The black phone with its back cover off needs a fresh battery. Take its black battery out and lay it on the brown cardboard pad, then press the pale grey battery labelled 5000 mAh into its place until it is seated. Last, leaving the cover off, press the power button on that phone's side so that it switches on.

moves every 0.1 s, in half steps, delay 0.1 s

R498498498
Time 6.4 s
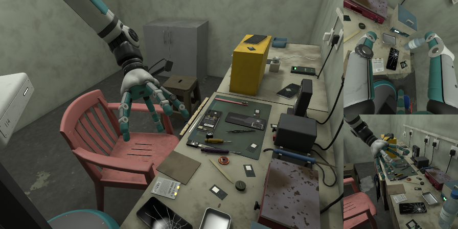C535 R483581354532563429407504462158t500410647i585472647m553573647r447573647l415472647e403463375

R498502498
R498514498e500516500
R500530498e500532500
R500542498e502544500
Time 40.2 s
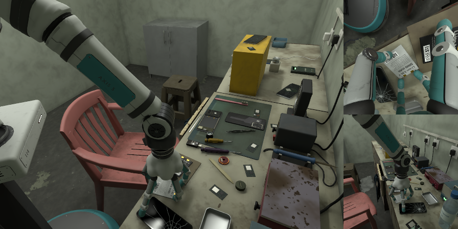C535 R488636347500600500594500467070t500457647i604466637m524535647r475535647l398467639e418500354

Rl504501503
Rl502501501
hold
hold
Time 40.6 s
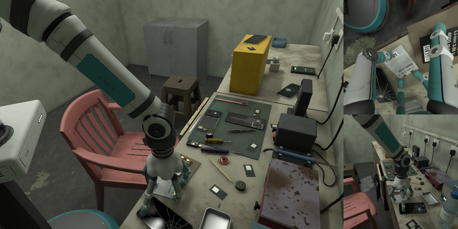C535 R488636347500600500594500467070t500457647i600468640m524535647r475535647l401468641e418500354

R498494500
R498488500
R498484500
R498480502500500498500
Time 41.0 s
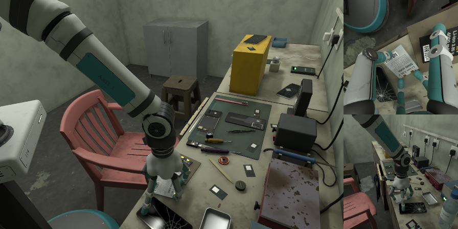C535 R488635347500600500594500467070t500457647i599468640m524535647r475535647l406470644e418500354

R503470508500494494500
R509462519499486488500
R523458544496470478500
R535460570496456470500
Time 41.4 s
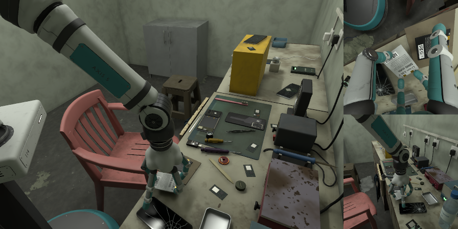C535 R490629350507600499596493474070t500457647i599468640m524535647r475535647l406470644e412495356

R544466585496452468500
R549474591494452470500
R551482593494452474500
R551486593493452480500
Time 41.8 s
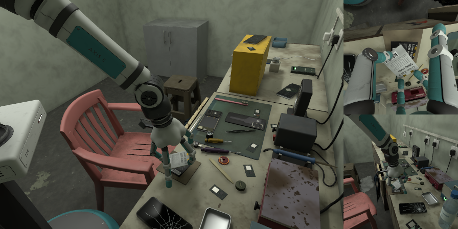C535 R499623366526597501596474506070t500457647i599468640m524535647r475535647l406470644e409493362

R551490593493454488500
R551494593492456495500
R553496593490458503500
R553498593489458509500
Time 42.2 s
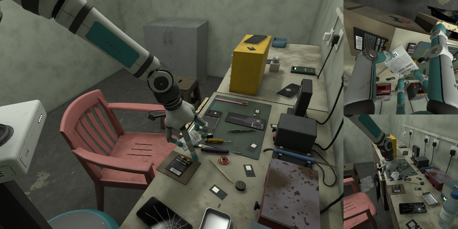C535 R511621387534594506585467540070t500457647i599468640m524535647r475535647l406470644e413496369

R555502592489458515500
R552506591489458519500
R546508581489462521500
R541508567489468519500
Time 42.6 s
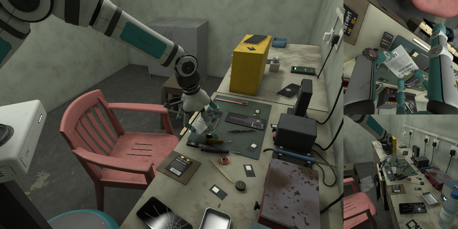C535 R522622408522597506571480568070t500457647i599468640m524535647r475535647l406470644e424509379

R536508560491472517500
R529512548493476515500
R523514538497480512500
R522514535497480510500
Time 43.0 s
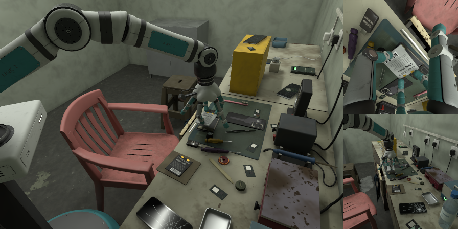C535 R530624422507600501556495583070t500457647i599468640m524535647r475535647l406470644e435529387

R518516531497482508500
R512520523498488504500
R507518512500494500500
R502508502
